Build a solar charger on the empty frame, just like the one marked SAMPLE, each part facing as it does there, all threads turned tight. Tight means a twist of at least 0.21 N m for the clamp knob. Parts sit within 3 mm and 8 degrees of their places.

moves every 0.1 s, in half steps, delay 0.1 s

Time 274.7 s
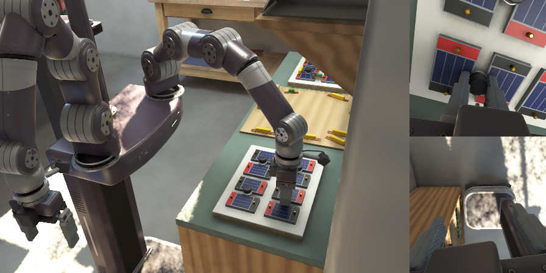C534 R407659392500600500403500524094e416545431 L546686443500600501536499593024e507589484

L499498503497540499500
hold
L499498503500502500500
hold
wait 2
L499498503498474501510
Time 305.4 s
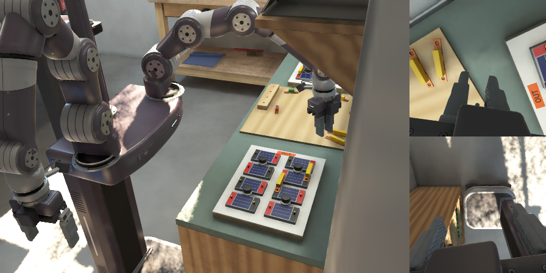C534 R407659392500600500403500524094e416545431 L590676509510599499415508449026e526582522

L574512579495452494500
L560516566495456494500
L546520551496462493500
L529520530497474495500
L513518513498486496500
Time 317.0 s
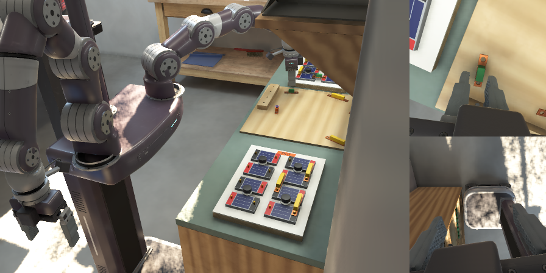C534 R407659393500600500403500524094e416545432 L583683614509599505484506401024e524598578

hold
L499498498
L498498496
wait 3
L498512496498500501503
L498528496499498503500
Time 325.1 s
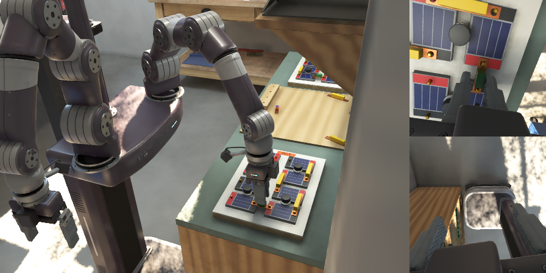C534 R406659392500600500403500524094e416546433 L530682443505600495462498408022e496576486

L526476622501466502500
L529484633502462504500
L529490638500458504500
L529494638500454504500
L529494638502450504500
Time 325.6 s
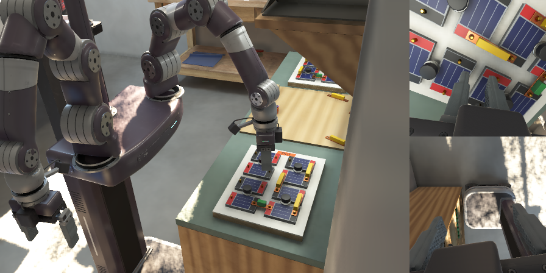C534 R406659392500600500403500524094e416546433 L536677472504600496492496400025e500566503

L529496638502448504500
L531498637501446502500
L529500638504446503500
L529500638504446503500
L529500638504446503500
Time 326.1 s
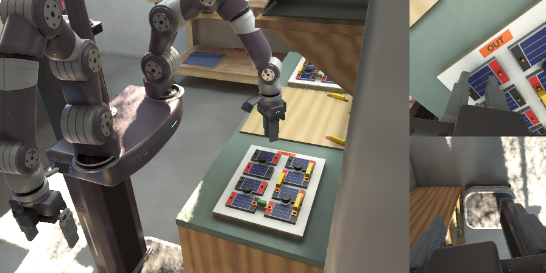C534 R406659392500600500403500524094e416546433 L545676507503600496537496407025e504562522

L529502638504444503500
L529504638504446503500
L529504638503448501500
L531504637503450501500
L530506635504452503500
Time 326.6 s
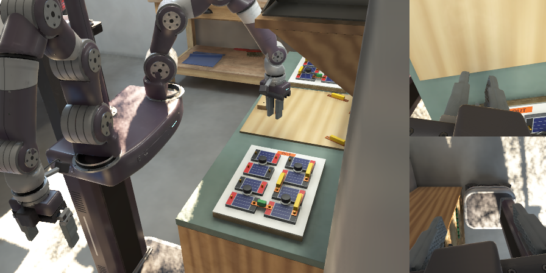C534 R407659392500600500403500524094e416546433 L553676541501600498576498435025e509564540

L526510628504456503500
L526512617503460501500
L521516595504464500500
L515518573504470500500
L508518547502478499500
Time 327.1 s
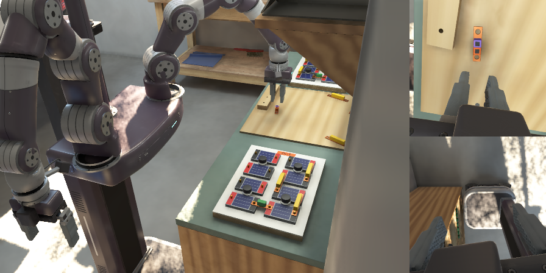C534 R407659393500600500403500524094e416546433 L560679572500600499595500468025e515571556

L505514524502486499500
L503508510
hold
hold
hold
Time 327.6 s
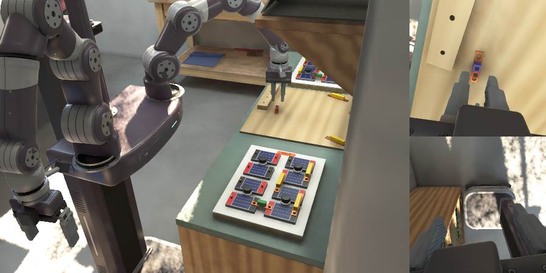C534 R407659392500600500403500524094e416546433 L562682578500600500598500479025e516575560

hold
hold
L498500496
hold
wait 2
L496514502
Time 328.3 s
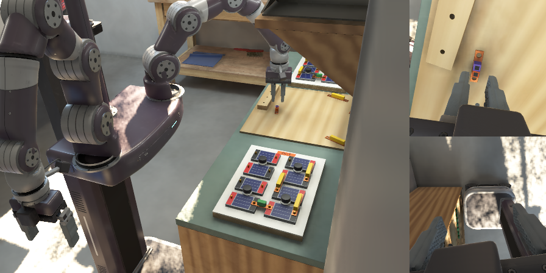C534 R407659392500600500403500524094e416546433 L562683578500600500598500479025e516575560

L495532503
L496540502
L498538501
L498526501
L497516499500500500475
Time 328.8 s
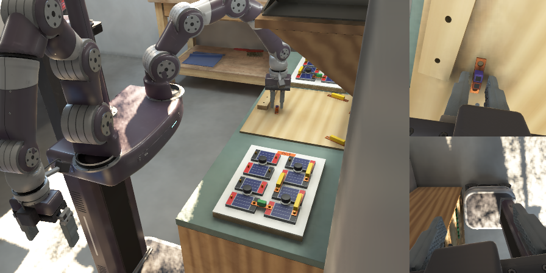C534 R407659393500600500403500524094e416546433 L561691578500600500598500479025e519580561

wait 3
L500500500
hold
hold
L498486501
L497470499
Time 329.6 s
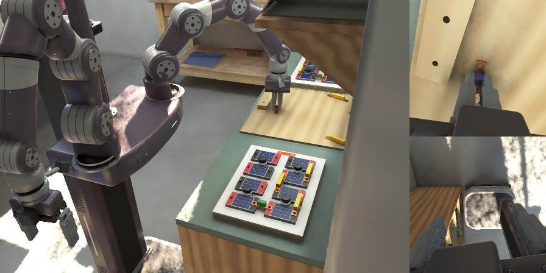C534 R406659392500600500403500524094e416546433 L561692578499600500598501479011e520582562

L498442496500504500500
L497424486500510500500
L493430445498524501500
L491448402498538501500
L488468374500554500500
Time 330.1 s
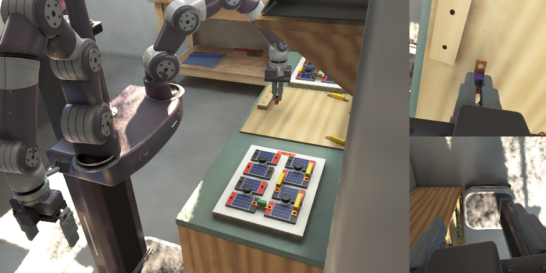C534 R406659393500600500403500524094e416546433 L560679574500600500596500471011e515572557

L487480368500564500500
L484490367498570501500
L485494369498576501500
L486498366498580501500
L486500366498582501500
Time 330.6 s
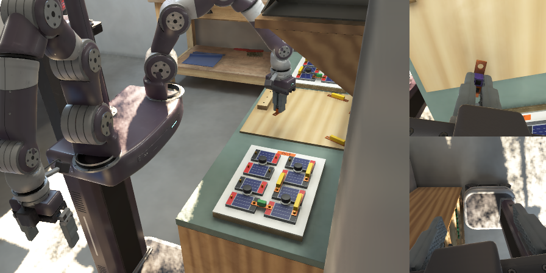C534 R407659392500600500403500524094e416546433 L557674541500600501565500424011e511564539

L486500366498580501500
L485502369498580501500
L487504377497576499500
L488508387497570499500
L491510406497562499500
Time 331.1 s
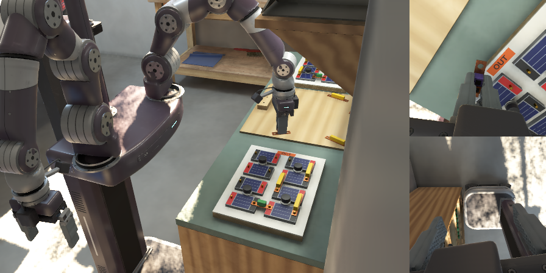C534 R407659392500600500403500524094e416546433 L553674510500600501506501400011e509565521

L493514428498554501500
L495514455498538501500
L497514477498522501500
L500508491499510498500
L499502498
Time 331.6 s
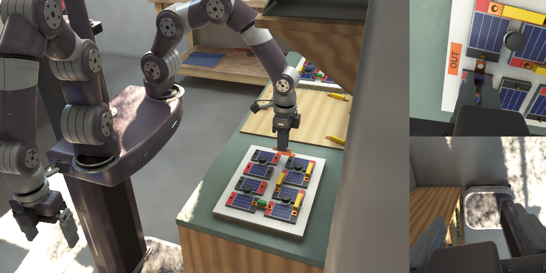C534 R407659392500600500403500524094e416546433 L551678491500600500460500408011e509569512

hold
L498498501
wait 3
L500498504
hold
hold
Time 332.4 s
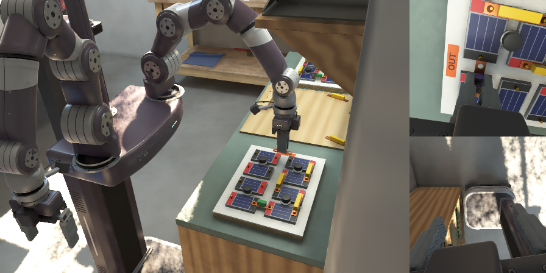C534 R407659392500600500403500524094e416546433 L551678491500600500459500409011e509569511

L498500501
hold
L500504500
L500514500
L499524498
L499526498
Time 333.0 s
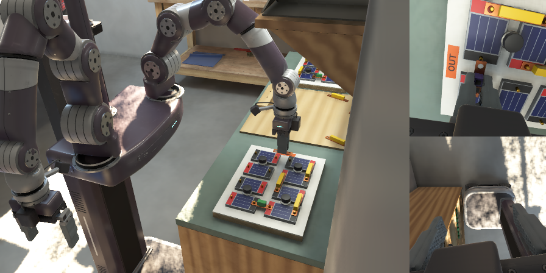C534 R406659392500600500403500524094e416546433 L551680491500600500459500409011e510570511

L500524500
L501518502
L499512503
L498508501
L498504501
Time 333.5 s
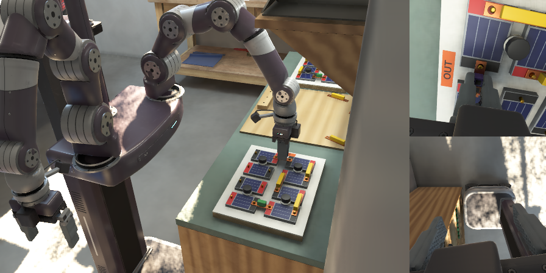C534 R407659392500600500403500524094e416546433 L552686490500600500459500409011e512574510

hold
hold
L498500501498500501511
L498498501
L498492501
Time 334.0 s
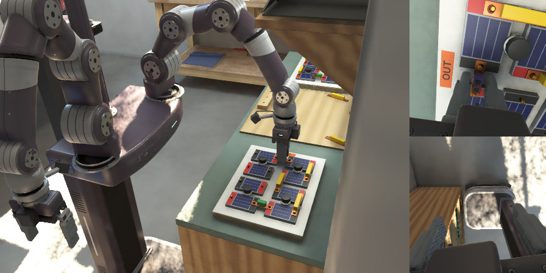C534 R407659392500600500403500524094e416546433 L551686490500600500459500409022e513574510

L498484501
L498472501
L498464501
L501468502
L499480503
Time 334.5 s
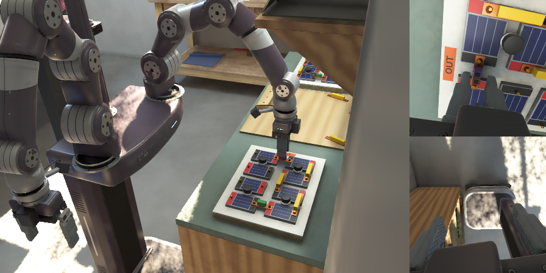C534 R407659392500600500403500524094e416546433 L551680490500600500459500409022e511571511

L499490503
hold
hold
B500501500
B500507500
B500519500
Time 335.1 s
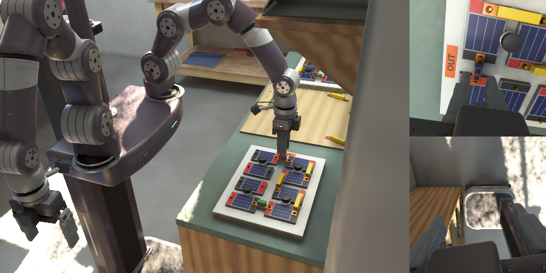C534 R407659392500600500403500524094e417546433 L551679490500600500459500409022e510570511

B500534500
L503500510 B500547500
B500556500
B499562500
B499564500
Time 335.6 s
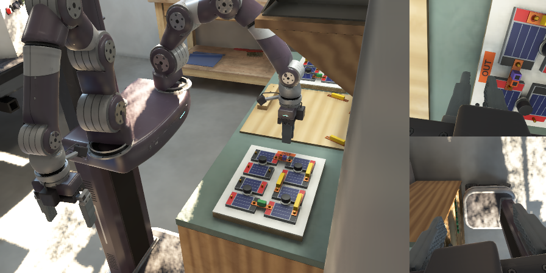C534 R414659410500600500403500524094e424546451 L559679508500600500459500409022e517570529

B500562500
B500556500
B500548500
B500536500
B500523500
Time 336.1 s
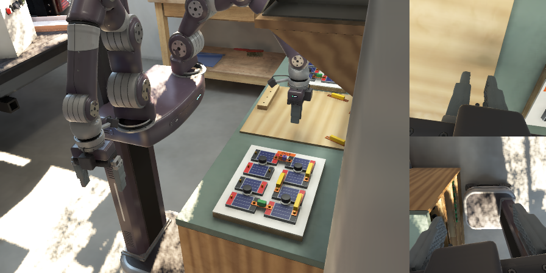C534 R426659438500600500403500524094e436546478 L571679536500600499459499409022e529570556

hold
hold
hold
hold
hold
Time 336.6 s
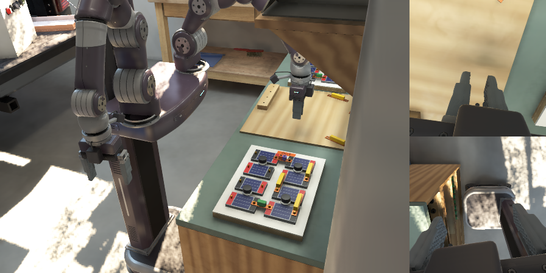C534 R428659442500600500403500524094e438546483 L573679540500600500459500409022e531570561

L510496511499486498504
L522490513498472496500
L546488524499460494500
L567490536498454492500
L590494549497446490500
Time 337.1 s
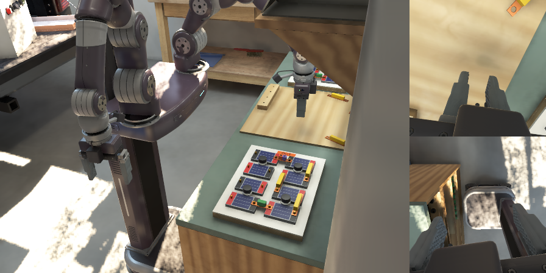C534 R428659442500600500403500524094e438546483 L578677543502600499475500403026e533570563

L605496557495442489500
L612496562495438489500
L615498563492436488500
L614500561492436488500
L611502560492438488500
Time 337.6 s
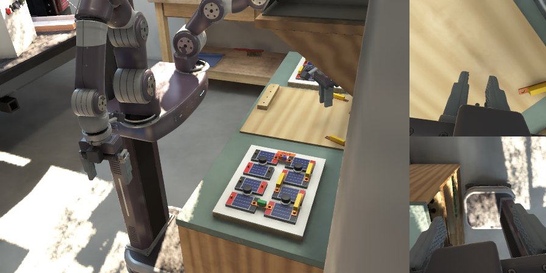C534 R428659442500600500403500524094e438546483 L605677556510599498527495404026e544578571

L605504557490442489500
L597508554490444489500
L580512543490450489500
L561516532491458491500
L537516520494472492500
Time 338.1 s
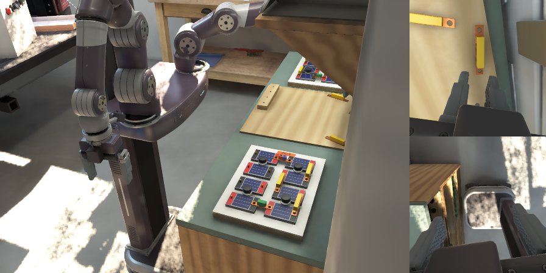C534 R428659442500600500403500524094e438546483 L631679569518598498570485431026e556597578

L519514511497484495500
L508508503
L502502499499498498500
L500498500
hold
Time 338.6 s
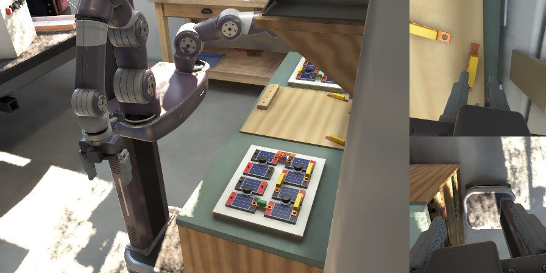C534 R428659442500600500403500524094e438546483 L636682572522598498579481442026e558604580

L498502501
L496516502
L495532503501500502500
L495540503
L498538501
